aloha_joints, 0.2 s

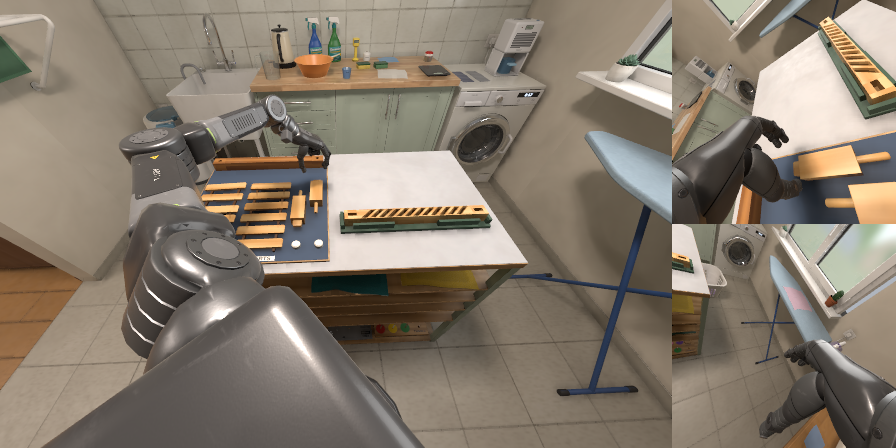R joints 3 81 46 119 89 -103 23, 316 -438 1194, 0 0 -100, 100 0 0, 96, tips 15 -12 123, 21 106 124, 4 106 125, -13 107 122, -28 104 102. L joints 46 85 -49 70 114 -57 -46, 434 603 962, 1 0 -100, -93 36 -1, 58, tips 15 -10 124, 24 -83 125, 7 -83 125, -10 -40 66, -21 -39 59. Torso joints 323. Base. Head 48 48. Camera 53 60 1412, 43 50 -75, 74 -67 -1
[0.810, 1.479, -0.851, 1.214, 1.981, -0.992, -0.807, 0.60, 0.015, -0.010, 0.124, 0.024, -0.083, 0.125, 0.007, -0.083, 0.125, -0.010, -0.040, 0.066, -0.021, -0.039, 0.059, 0.055, 1.407, 0.812, 2.076, 1.547, -1.804, 0.395, 1.00, 0.015, -0.012, 0.123, 0.021, 0.106, 0.124, 0.004, 0.106, 0.125, -0.013, 0.107, 0.122, -0.028, 0.104, 0.102, 0.323, 0.000, 0.000, 0.000, 0.836, 0.837]

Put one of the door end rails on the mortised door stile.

[0.672, 1.630, -0.919, 1.315, 2.279, -0.948, -1.102, 0.60, 0.016, -0.010, 0.124, 0.024, -0.083, 0.125, 0.007, -0.083, 0.125, -0.010, -0.040, 0.066, -0.021, -0.039, 0.059, 0.055, 1.407, 0.811, 2.076, 1.546, -1.804, 0.395, 1.00, 0.015, -0.012, 0.123, 0.021, 0.106, 0.124, 0.004, 0.106, 0.125, -0.013, 0.107, 0.122, -0.028, 0.104, 0.102, 0.323, 0.000, 0.000, 0.000, 0.835, 0.837]
